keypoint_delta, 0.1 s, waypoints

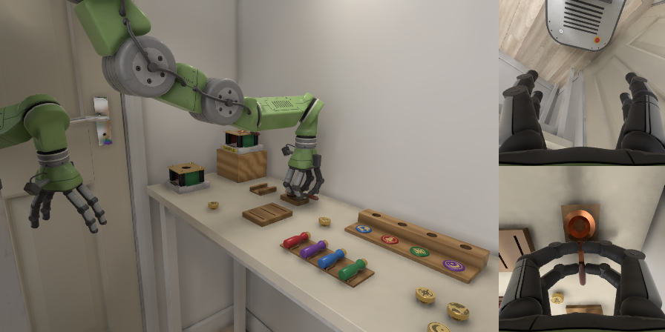R 160 346 903, 0 100 0, 78 0 63, 3, tips 18 -11 130, 18 8 130, -18 11 130, -18 -12 130. L -425 340 712, 1 99 10, -99 -1 14, 126, tips 18 74 147, 18 -74 147, -18 -74 147, -18 74 147. Base. Camera 370, 0 27 96, 100 -1 0

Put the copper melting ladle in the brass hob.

R500494501505499501498499496t500504498i500493496m500494496r500507496 L499500501500499499500500499 B500500500
